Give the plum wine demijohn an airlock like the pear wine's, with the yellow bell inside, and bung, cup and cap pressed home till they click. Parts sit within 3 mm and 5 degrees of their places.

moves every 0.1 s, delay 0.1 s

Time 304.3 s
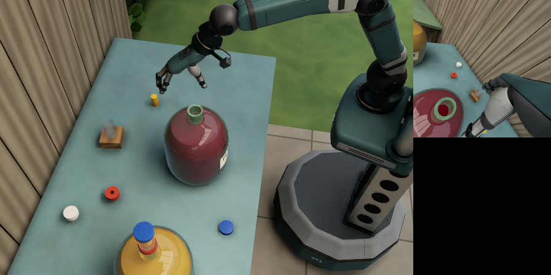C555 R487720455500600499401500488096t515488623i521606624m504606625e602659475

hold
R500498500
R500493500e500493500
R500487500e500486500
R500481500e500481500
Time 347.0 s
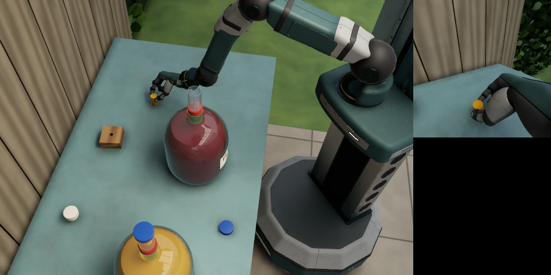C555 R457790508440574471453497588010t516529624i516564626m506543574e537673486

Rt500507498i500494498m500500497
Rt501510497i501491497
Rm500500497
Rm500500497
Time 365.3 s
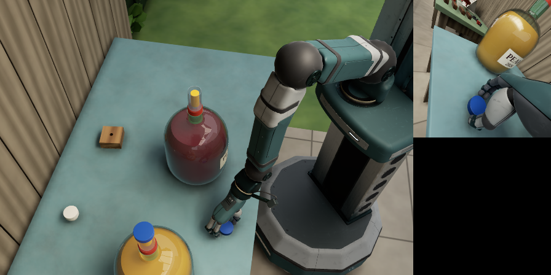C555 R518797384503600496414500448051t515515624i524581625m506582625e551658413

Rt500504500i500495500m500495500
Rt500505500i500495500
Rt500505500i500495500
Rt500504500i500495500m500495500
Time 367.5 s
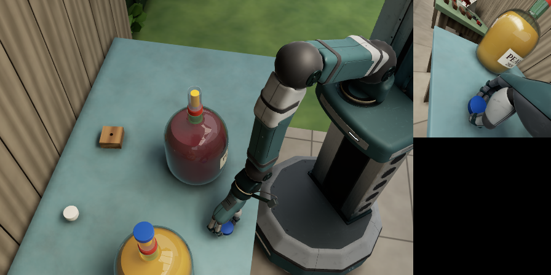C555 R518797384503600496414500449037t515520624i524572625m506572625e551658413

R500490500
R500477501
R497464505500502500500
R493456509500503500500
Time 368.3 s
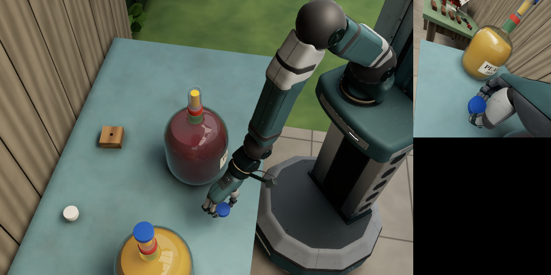C555 R513773390503600495411500455037t515520624i524572625m506572625e561638425

R483456524500507500500
R482457524500507500500
R481456524501507499500
R481456524501507499500
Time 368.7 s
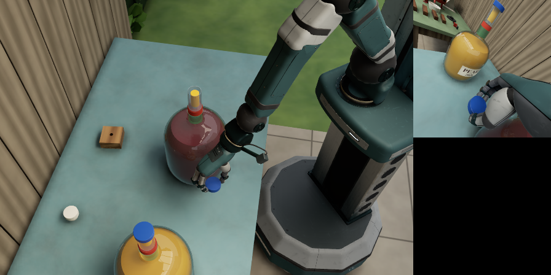C555 R505751401503600495406501465037t515520624i524572625m506572625e574624439

R482457525500507499500
R482457525500507500500
R482457525500506500500
R481457526501506499500
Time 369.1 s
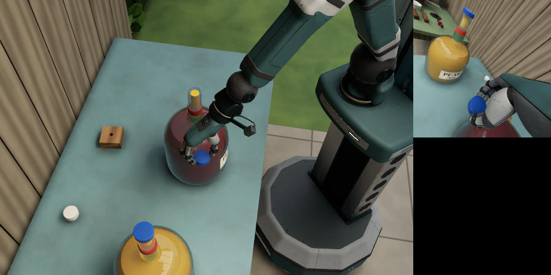C555 R498732411503600494403502475037t515520624i524572625m506572625e584618447

R482457527501507499500
R482458527500507500500
R483459529500507500500
R483461531500507500500
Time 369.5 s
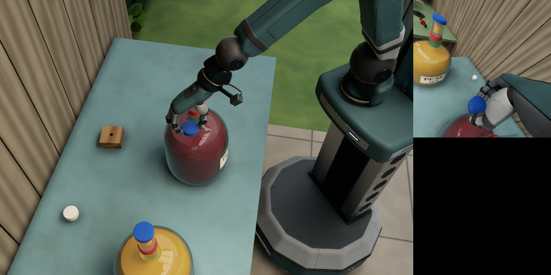C555 R491716421504600494401503484037t515520624i524572625m506572625e590616450

R485469536500508500500
R489479540500508501500
R494492537501507502500
R498502530501505502500
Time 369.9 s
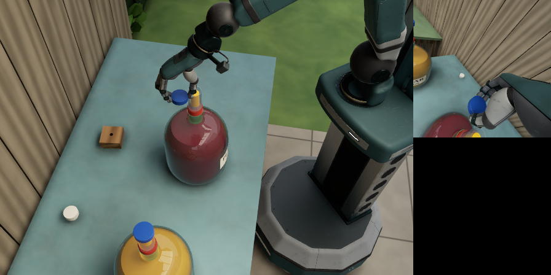C555 R485702437502600494400502497037t515520624i524572625m506572625e594615454

R500505519500503501500
R500503510500502501500
R500502505
hold
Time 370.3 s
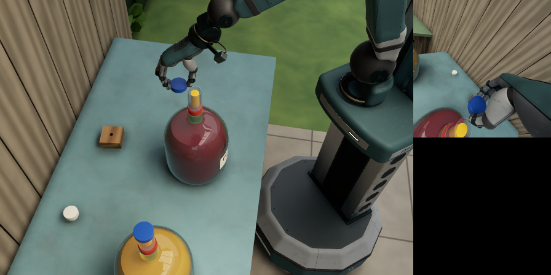C555 R485703444500600494400500501037t515520624i524572625m506572625e594615455

hold
hold
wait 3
R508501500
R517502500500500499500
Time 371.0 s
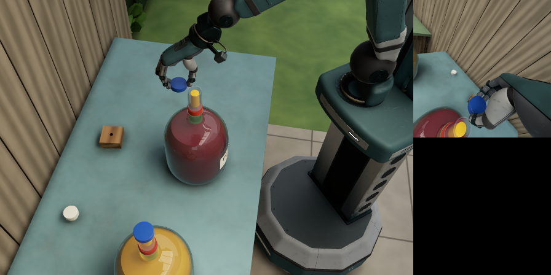C555 R485704444500600495400500501037t515520624i524572625m506572625e594615455

R522504500
R521506500
R514507500
R508507500
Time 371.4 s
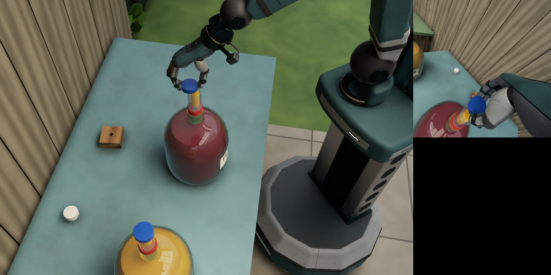C555 R493705444501600494400501501037t515520624i524572625m506572625e601613456

R503505500
R501502500
hold
hold
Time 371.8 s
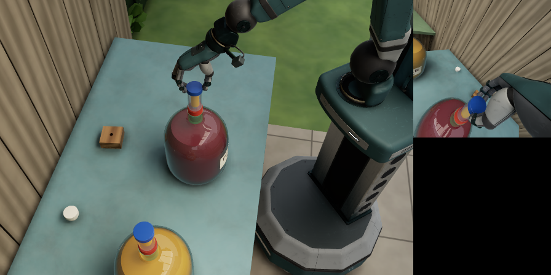C555 R495707444501600494400501501037t515520624i524572625m506572625e601613456

R500501500
R500502500499501499500
R500504500
R500504500500500500500
R500504500
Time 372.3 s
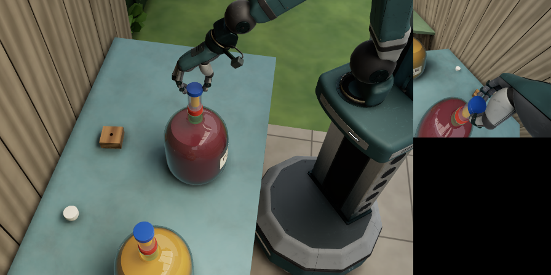C555 R495709444501600494400502502037t515520624i524572625m506572625e601613456

R500504500
R500503500
hold
hold
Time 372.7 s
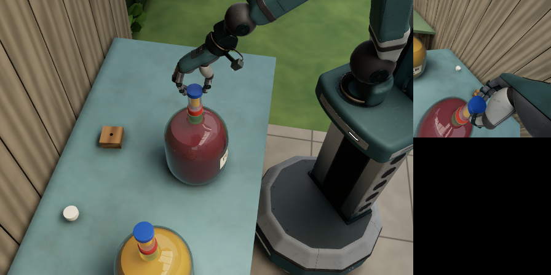C555 R495710444501600494400501502037t515520624i524572625m506572625e600614455

Rt500508498i499496499m500496499
Rt500499500i500499500m500499500
Rt500498500i500502500m500502500
Rt500496500i500504500m500504500
Rt500496500i500506500m500506500
Rm500505500
Rt500499500
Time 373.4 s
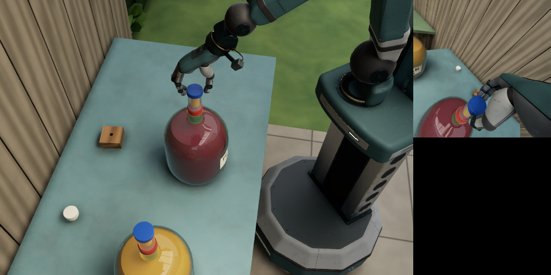C555 R495710444501600494400501502048t515515624i524578625m506578625e600614455

Rm500501500
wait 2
R500495500
R500490500
R500488500500500502500
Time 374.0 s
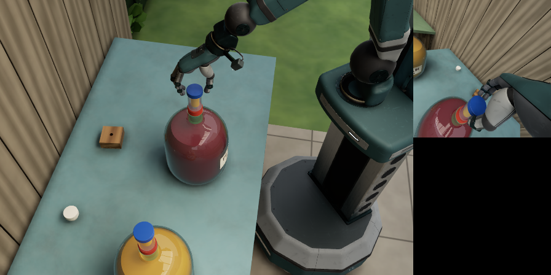C555 R495709444501600494400501502049t515515624i524579625m506579625e600614455

R499491500500500504500
R500496500
R500498500500500501500
hold
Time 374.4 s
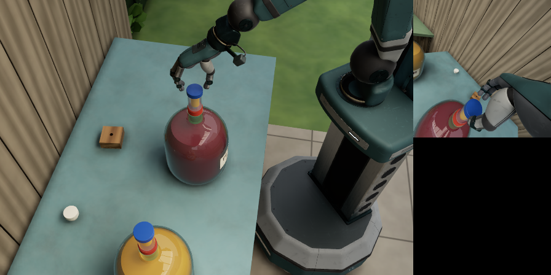C555 R495706444498600494400498502049t515515624i524579625m506579625e603613456

R500500500t500506500i500494500m500494500
Rt500512500i500488500m500488500
Rt500512500i500488500m500488500
Rt500511500i500487500m500488500
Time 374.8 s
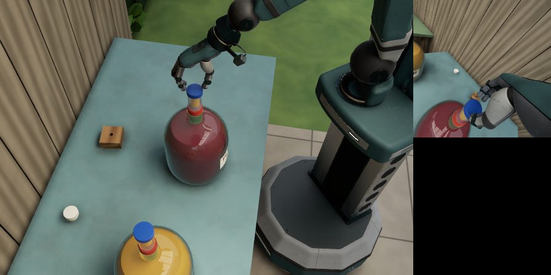C555 R495705444498600494400498502033t515522624i524571626m506571625e603613456

Rt500510500i500494500m500490500
Rt500503500i500494500m500495500
Rt500503500i500496500m500496500
Rt500501499i499497499m500499499
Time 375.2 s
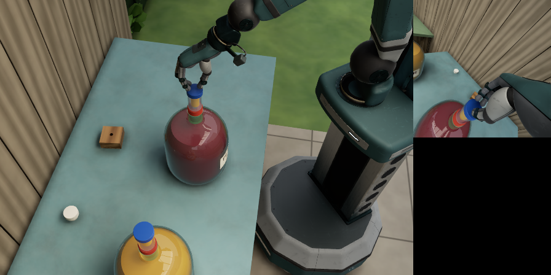C555 R495706444498600494400498502014t515532625i524560626m506560625e603613456

Rt500507498i499496499m500496499
Rt500502499i499498499m500499499
Rt500507498i500496499m500497499
Rt501510497i499495498m500495498
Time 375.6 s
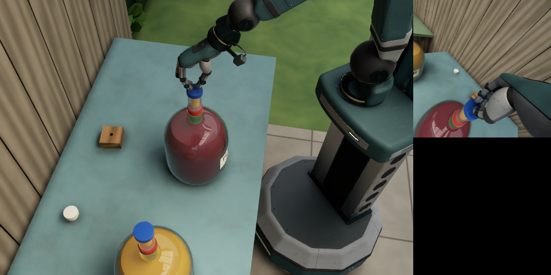C555 R495706444498600494400498502006t515536623i523557625m506557624e603613456

Rt501512496i499494498
hold
Rt499492503i501505502m500505502
hold
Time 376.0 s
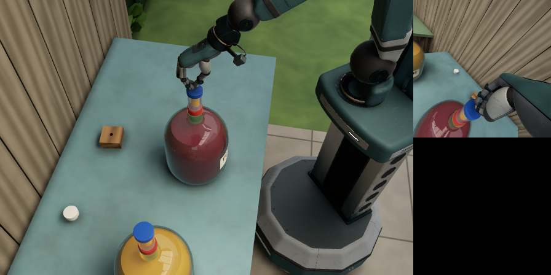C555 R495706444498600494400498502000t516543621i523554624m506554623e603613456

hold
Rm500502501
hold
hold
R500503500
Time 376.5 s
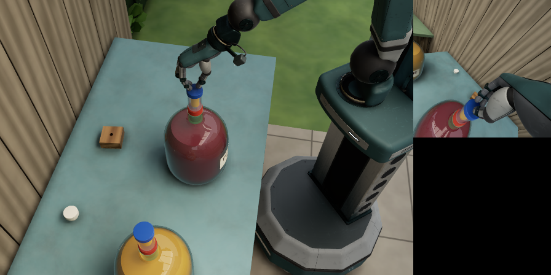C555 R495706444498600494400498502008t515535624i524558625m506559625e603613456

R500506500
R500509500
R500510500
R500514500
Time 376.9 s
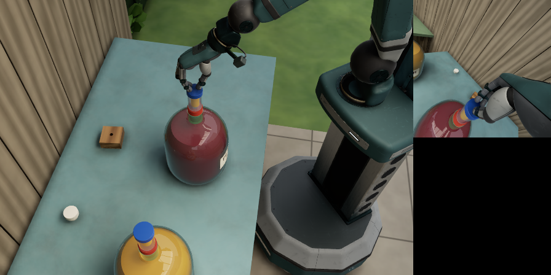C555 R495707444497600494400497502008t515535624i524558625m506558625e602613456

R500517500t500499501
R500517501
hold
Rm500500501
hold
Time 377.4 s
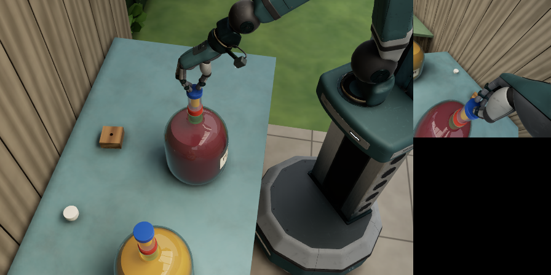C555 R495707444497600494400497502008t515536624i524558625m507559625e602613456

R500515500t500498501
R500499500
R500482501t500491501i500507500m500507502
R500469507498504501500t500479500i500518500m500520500
R501467514495509501500t500473500i500527500m500527500
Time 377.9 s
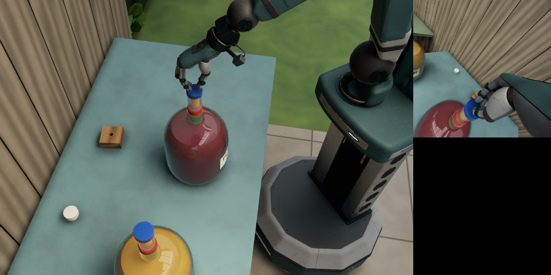C555 R495704444498600494400498502012t515533625i524560625m507560626e604613456

R500478519493513500500t500479499m500521499
R499489521492515500500
R501494522492516501500
R502496523492516501500t500499500
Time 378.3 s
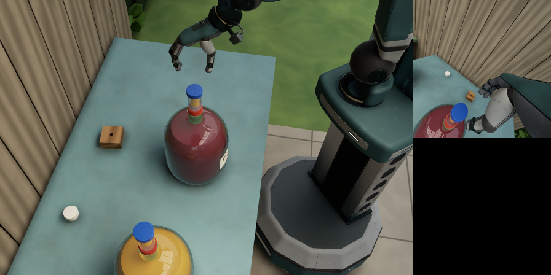C555 R495694451495599485402498519063t515508624i524586625m507586626e609613456

R501498524493515502500
R500498524493515503500
R501498524493515503500
R502499524492515503500
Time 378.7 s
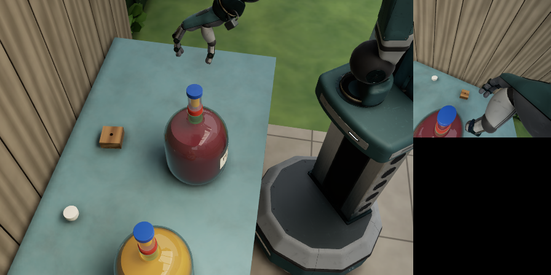C555 R495692461486596475410499544065t515507624i524586625m507587625e612613456

R501500523493514504500
R501500521494513504500
R501500517495510503500
R501500512497507502500
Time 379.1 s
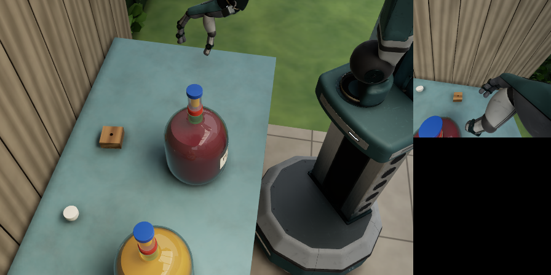C555 R495692468477592469420500560065t515507624i524587625m507587625e614613456

R501500507
hold
R500500501
hold
